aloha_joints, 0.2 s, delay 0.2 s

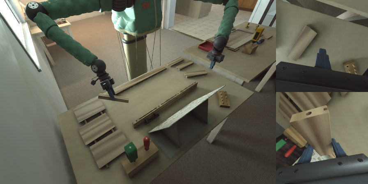R joints 65 98 -98 121 53 -33 -22, 550 -617 161, 53 4 -85, -77 44 -46, 55. L joints 80 45 -105 106 76 -71 -24, 705 191 112, 0 0 -100, 100 3 0, 0. Torso joints 828. Base. Camera 1168 -803 782, -62 37 -69, 57 82 -7
[1.388, 0.786, -1.836, 1.856, 1.321, -1.232, -0.415, 0.00, 1.140, 1.708, -1.707, 2.107, 0.918, -0.568, -0.377, 0.50, 0.828, 0.000, 0.000, 0.000]

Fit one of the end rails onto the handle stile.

[1.388, 0.786, -1.836, 1.857, 1.320, -1.232, -0.414, 0.00, 1.123, 1.612, -1.654, 2.218, 0.728, -0.703, -0.430, 0.40, 0.828, 0.000, 0.000, 0.000]
